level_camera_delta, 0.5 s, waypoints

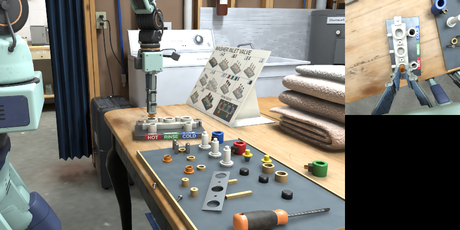R -70 261 1109, 0 100 0, 27 0 -96, 16. Camera 1112, 0 25 97, 100 0 0

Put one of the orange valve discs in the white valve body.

R500510500500500500496
